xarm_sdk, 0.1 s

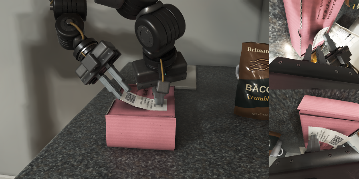R 714 -243 96, 6 50 -86, -97 -19 -17, 0. L 625 -240 113, 65 -42 -63, 67 -8 74, 16. Base. Camera 656 -898 333, 0 95 -31, 100 0 0
right.set_servo_cartesian([713.7, -243.5, 95.8, -168.7, 28.2, -73.4])
right.set_gripper_position(0)
left.set_servo_cartesian([624.9, -240.1, 113.1, 130.4, 13.3, 68.4])
left.set_gripper_position(125)
base.move(0.0, 0.0, 0.0)

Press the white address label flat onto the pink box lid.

right.set_servo_cartesian([714.0, -243.8, 90.6, -168.9, 28.2, -73.6])
left.set_servo_cartesian([618.1, -238.4, 117.8, 130.5, 13.2, 68.4])
